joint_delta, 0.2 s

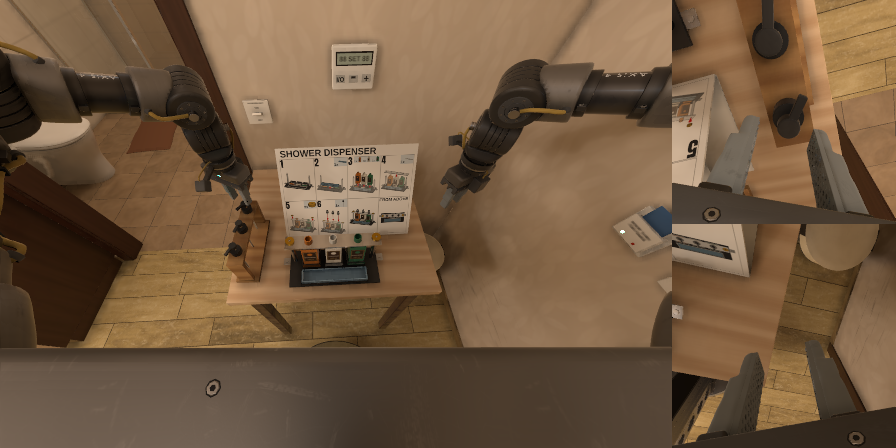R joints 106 39 -118 102 -70 9 122, 524 -314 1010, 0 0 -100, 48 -88 0, 34. L joints 104 32 -119 96 -67 10 -52, 549 271 993, 0 0 -100, 42 91 0, 39. Torso joints 813. Base. Head 0 56. Camera 121 0 1496, 56 0 -83, 0 -100 0

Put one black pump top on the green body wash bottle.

R500500500501500500501500 L491503505486497497544500 B500500500
